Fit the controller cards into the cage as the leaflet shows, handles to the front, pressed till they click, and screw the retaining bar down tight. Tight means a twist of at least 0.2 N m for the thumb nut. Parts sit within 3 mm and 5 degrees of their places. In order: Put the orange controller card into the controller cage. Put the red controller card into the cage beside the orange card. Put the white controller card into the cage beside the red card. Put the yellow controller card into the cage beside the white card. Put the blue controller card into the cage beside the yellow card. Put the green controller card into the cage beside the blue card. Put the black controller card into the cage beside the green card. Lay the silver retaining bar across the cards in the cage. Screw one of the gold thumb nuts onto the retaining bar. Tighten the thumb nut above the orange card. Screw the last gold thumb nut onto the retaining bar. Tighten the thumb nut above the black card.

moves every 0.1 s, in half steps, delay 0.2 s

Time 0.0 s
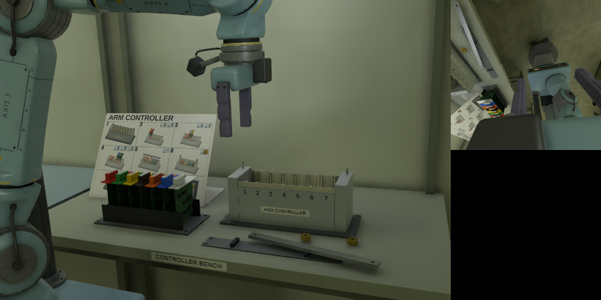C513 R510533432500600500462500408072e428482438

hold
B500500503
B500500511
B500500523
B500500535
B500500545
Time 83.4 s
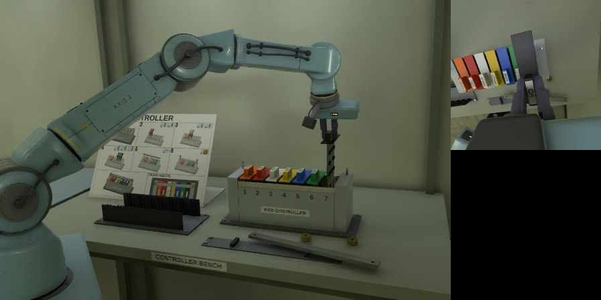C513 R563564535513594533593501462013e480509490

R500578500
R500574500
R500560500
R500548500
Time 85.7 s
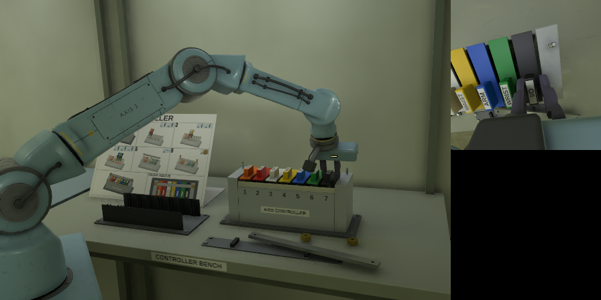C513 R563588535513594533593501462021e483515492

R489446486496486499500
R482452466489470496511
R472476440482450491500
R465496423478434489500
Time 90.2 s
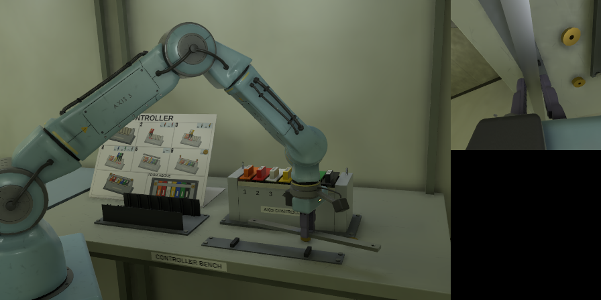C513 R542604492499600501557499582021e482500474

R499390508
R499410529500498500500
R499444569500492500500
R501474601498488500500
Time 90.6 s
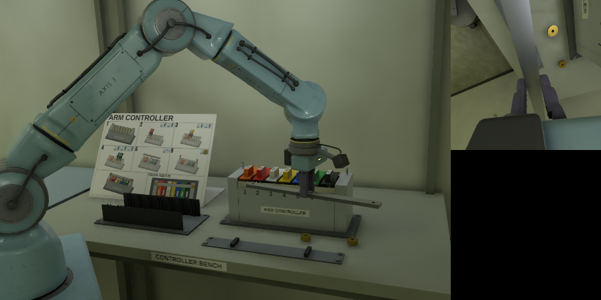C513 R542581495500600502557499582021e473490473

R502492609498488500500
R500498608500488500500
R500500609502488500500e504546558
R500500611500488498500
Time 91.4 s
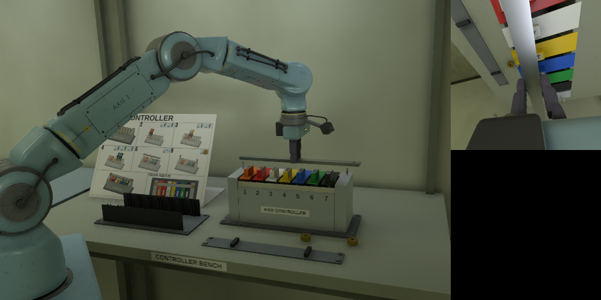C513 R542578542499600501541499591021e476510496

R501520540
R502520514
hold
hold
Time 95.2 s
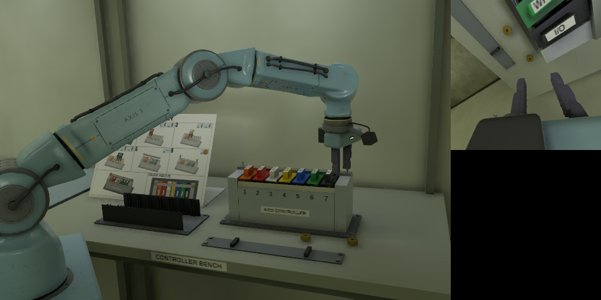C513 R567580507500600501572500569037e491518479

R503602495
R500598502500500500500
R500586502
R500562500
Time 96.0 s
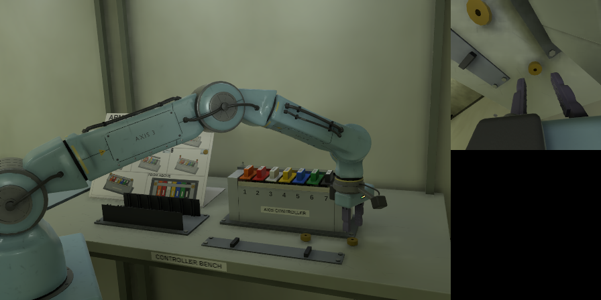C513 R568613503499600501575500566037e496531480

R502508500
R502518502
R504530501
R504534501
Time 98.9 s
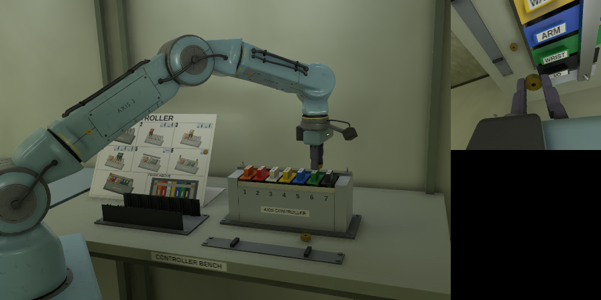C513 R549578525500600500544500590023e478506488

R427500575500460500500
R427500573500462500500
R427500575500462500500
R429500575500460500500
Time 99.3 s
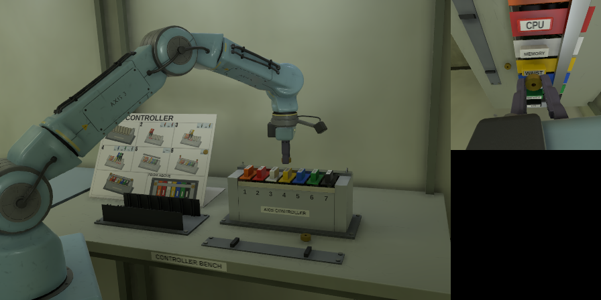C513 R533578542500600500515500599023e470502495

R431500574500462500500
R434500568500464500500
R443504558500470500500
R462512539500480500500
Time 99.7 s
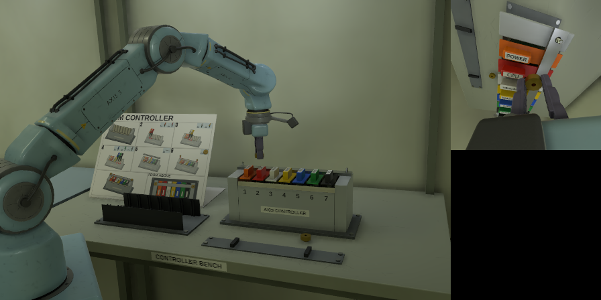C513 R518578558500600500486500599023e464502502

R485516517500490500500
R495512505
hold
hold
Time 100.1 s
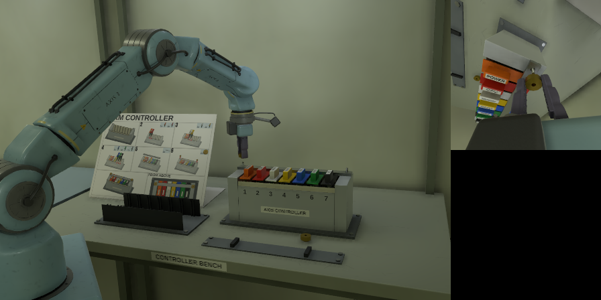C513 R511581565500600500472500596023e462503505

hold
R502506500500500502500
R500512502
R500514502
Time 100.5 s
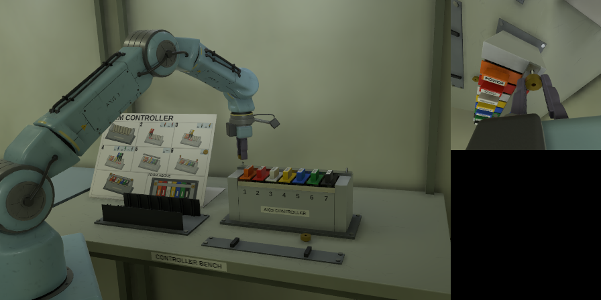C513 R511582565499600500472500596023e462504505

R500514500
R500512500
R500514500500504500500
R498506500500522500500e489502510
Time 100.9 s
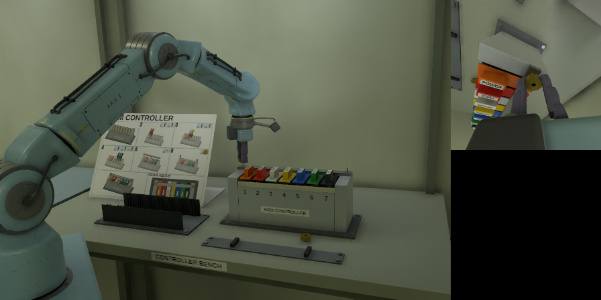C513 R511585565499600500473500596023e463505505

R496504501498546500500
R492504501498572500500
R490504504498590500500
R492504503498582500500
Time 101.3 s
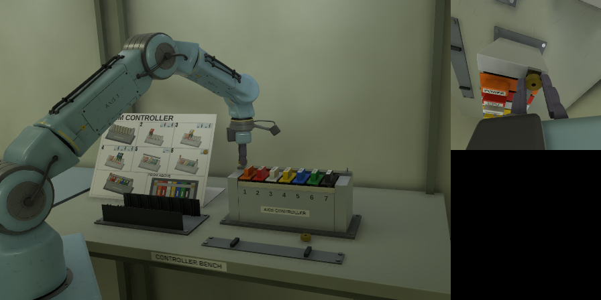C513 R510585565499600500505500600023e460505507

R495504505498560500500
R496504503498532500500
hold
R500504502
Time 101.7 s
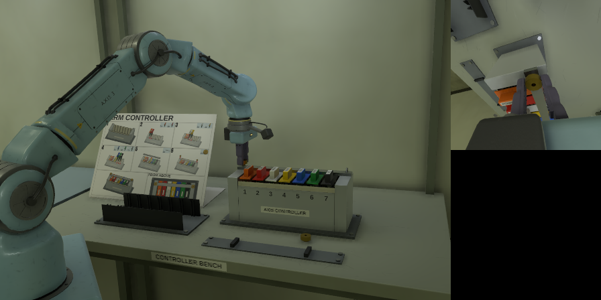C513 R509585566499600500548501588023e457504509

hold
R500504502498500500513
hold
hold
R500502502500500500500
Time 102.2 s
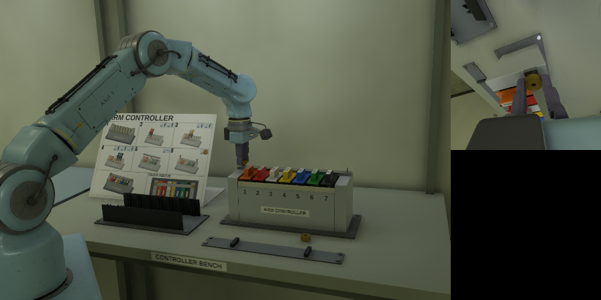C513 R509585566499600499549501587030e457505510

hold
R502498502
R503496504
R495494507
R486494514
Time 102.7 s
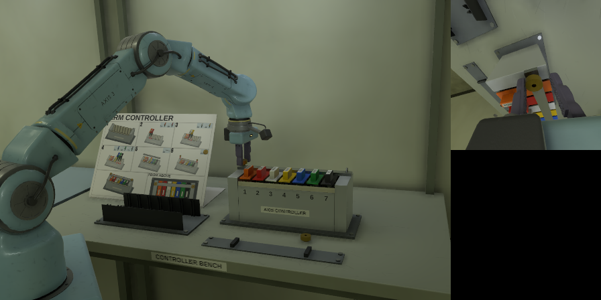C513 R508585566498600499549502587036e457505510

R486496525
R491498532
R502498538
R518498536
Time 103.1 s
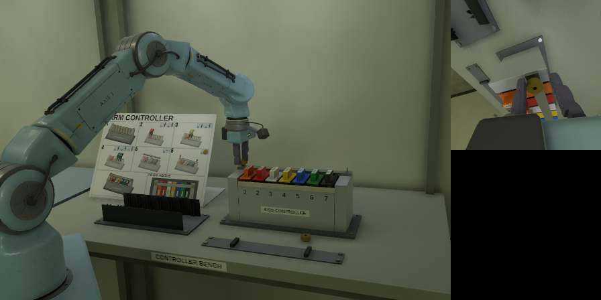C513 R505585568498600498549503587036e456506511

R523500518
R526500510
R530500499
R530500487
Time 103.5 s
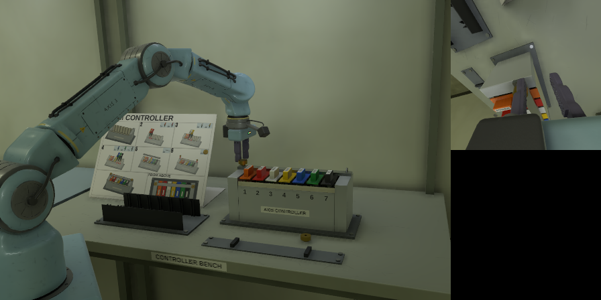C513 R509585574498600499549502587036e458512514

R529500481
R525500480
R516500475
R506500473
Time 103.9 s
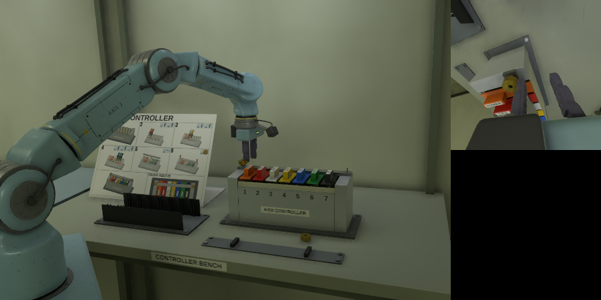C513 R515585572498600500549501587036e462514513

R493500473
R488500474
R481500481
R476500488e479474497
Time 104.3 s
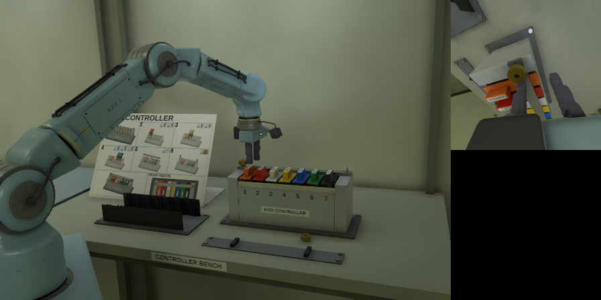C513 R515585566499600499549501587036e461509510

R471500499
R471500511
R473500519
R475500520
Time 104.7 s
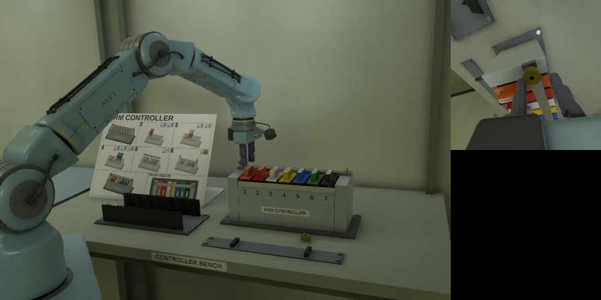C513 R510585565499600499549501587036e458505510

R482500527
R493498530
R506498534
R519500529
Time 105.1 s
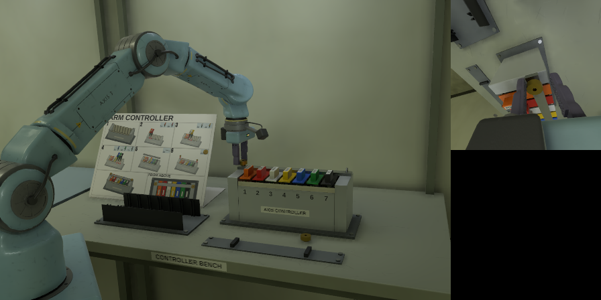C513 R505585569498600499549502587036e456506512

R523500518
R526500510
R528500499
R531500489
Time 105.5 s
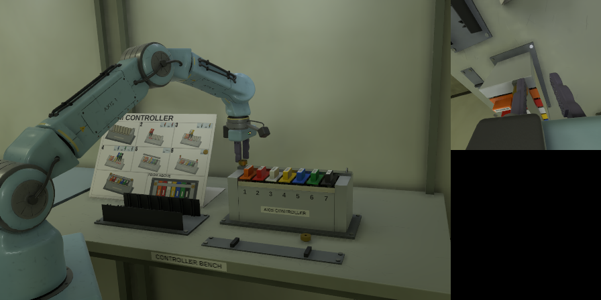C513 R509585574498600499549502587036e458512514

R529502481
R525502480
R516502475
R505502471
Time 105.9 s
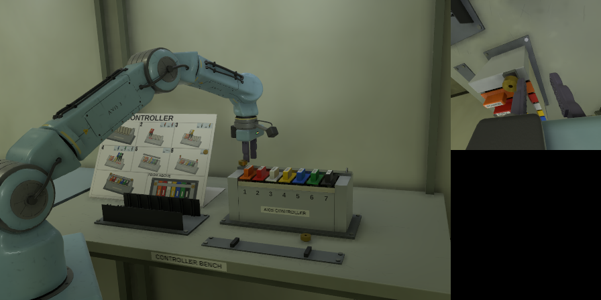C513 R515585572499600500549501587036e462514513

R493500471
R488500476
R483500483
R476500488
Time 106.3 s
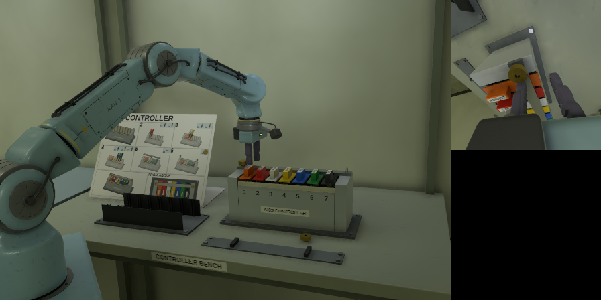C513 R515586566499600499549501587036e461509510

R472498501
R473498509
R479500508
R488500500
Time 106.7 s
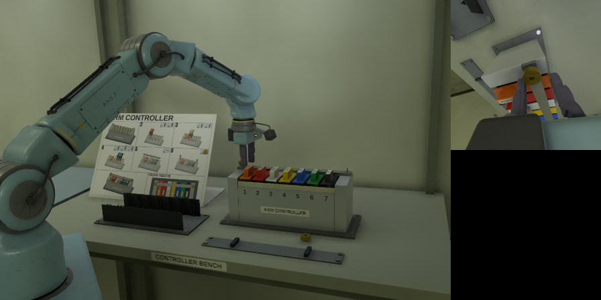C513 R509586565499600499549502587036e458505509

R497500494
hold
hold
hold
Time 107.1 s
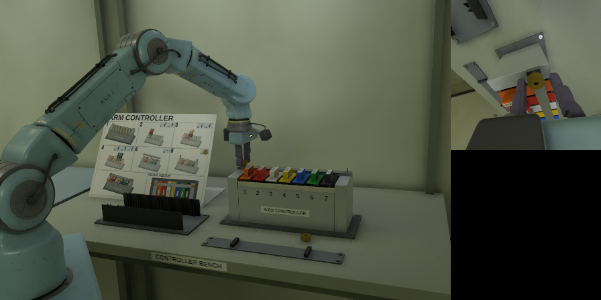C513 R508586565499600499549501587036e457503509

R503500504
R504500510
R494500513
R485498517
R484498527
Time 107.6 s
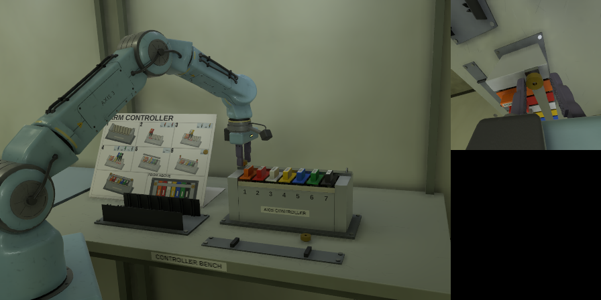C513 R509586565499600499549502587036e457505510

R494498536
R508498537
R523498529
R525500514
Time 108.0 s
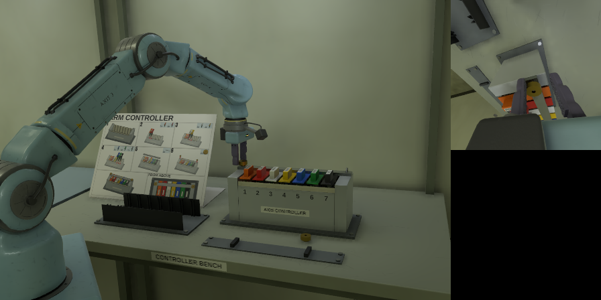C513 R506586571498600499549502587036e457508513

R531500505
R533500492
R534500482
R527500477
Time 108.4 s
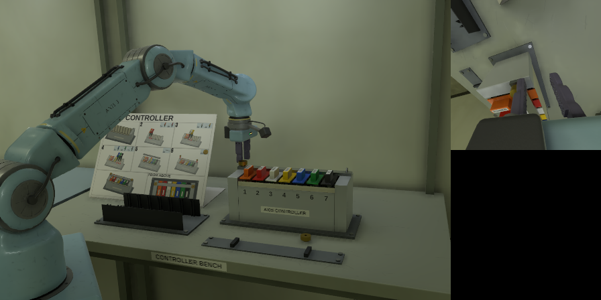C513 R510586574498600499548501587036e460513514

R522500474
R509500470
R497500470e490474489
R496498474
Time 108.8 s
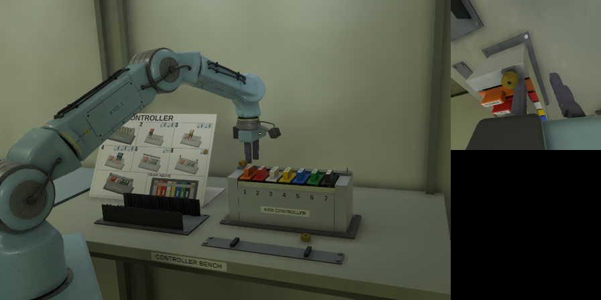C513 R516586570499600500549501587036e462512511

R500498478
R490498479
R475500484
R465500498
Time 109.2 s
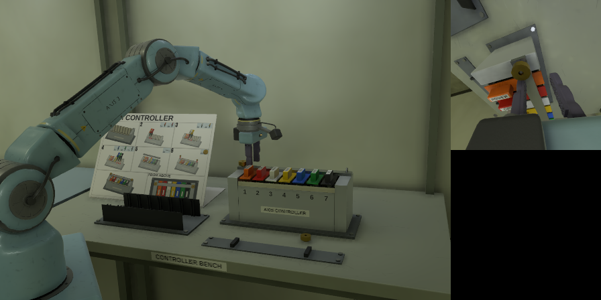C513 R515586564499600499549501587036e461507509

R469502509
R482504513
R495504509
R503502504
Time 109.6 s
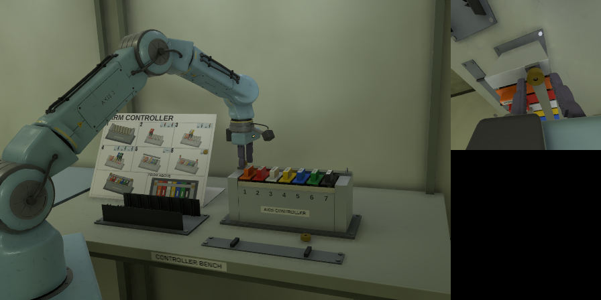C513 R509586565499600499549501587036e457504509

hold
hold
R502500502500500500464
hold
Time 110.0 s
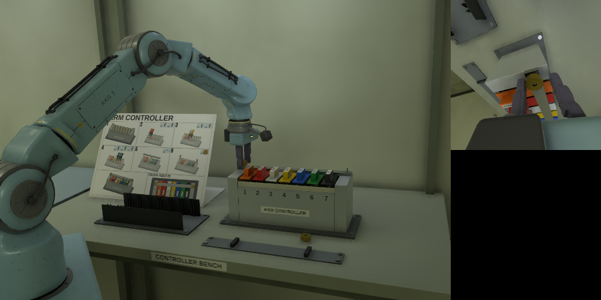C513 R509586565499600499549502587036e457505510

hold
hold
hold
hold
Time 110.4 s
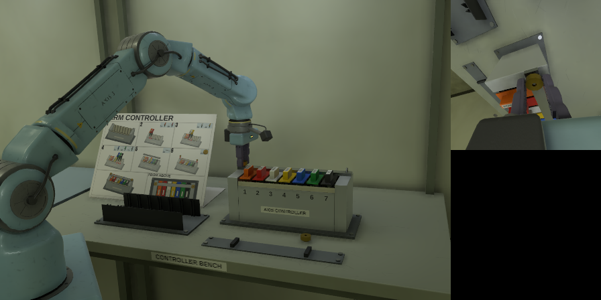C513 R509586565498600499549502587025e457505510

hold
hold
R500500502500520498500
R498500502500542498500
R497500505500566500500
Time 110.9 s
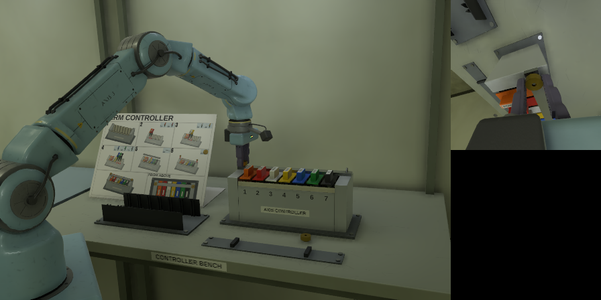C513 R509586565498600499550502586024e457505510

R495500507500582500500
R497500509500590498500e474510525
R498500511498594498500e472514527
R500500510498594500500e478516524
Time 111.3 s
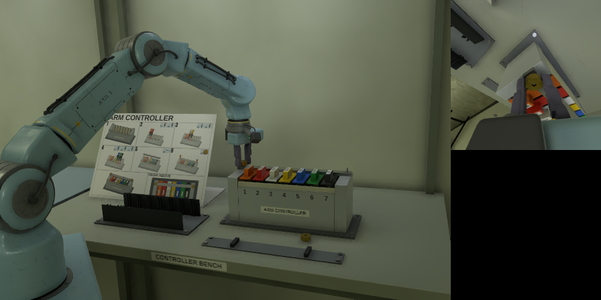C513 R507586566498600499587502550024e453506514

R502500510500592500500
R504500510498592500500
R506500509498590500500
R505500507498574500500
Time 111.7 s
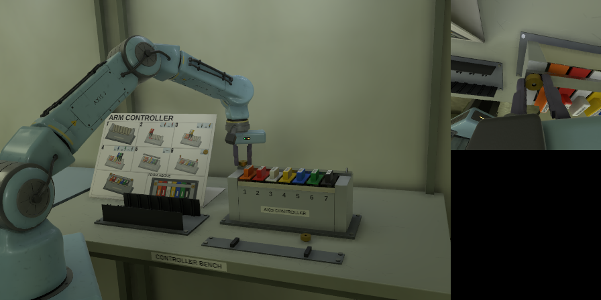C513 R507586568498600500598502482024e449509518

R507500505500554500500
R504500501500530500500
R504500499
hold
